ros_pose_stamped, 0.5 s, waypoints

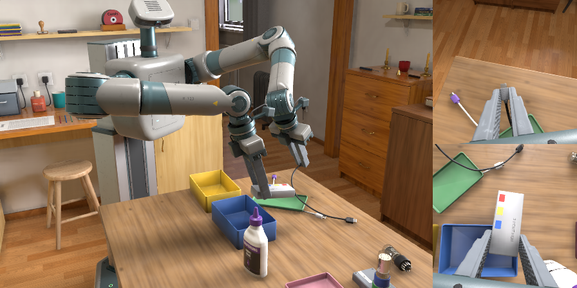R 657 -270 143, 21 20 -96, 75 -66 3, 47. L 651 42 113, 13 49 -86, 97 -25 0, 15. Camera 1088 -1159 621, -51 79 -33, 84 53 -2
right_pose: {position: {x: 0.6566, y: -0.2696, z: 0.1428}, orientation: {x: -0.900, y: -0.411, z: -0.139, w: 0.046}}
right_gripper: {position: 0.0473}
left_pose: {position: {x: 0.6514, y: 0.0418, z: 0.1131}, orientation: {x: -0.764, y: -0.590, z: -0.207, w: 0.158}}
left_gripper: {position: 0.0149}

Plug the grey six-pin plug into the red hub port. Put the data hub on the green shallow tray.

right_pose: {position: {x: 0.7192, y: -0.1720, z: 0.1392}, orientation: {x: -0.727, y: -0.669, z: -0.136, w: 0.079}}
right_gripper: {position: 0.0375}
left_pose: {position: {x: 0.6131, y: -0.0319, z: 0.1310}, orientation: {x: -0.866, y: -0.431, z: -0.227, w: 0.111}}
left_gripper: {position: 0.0000}
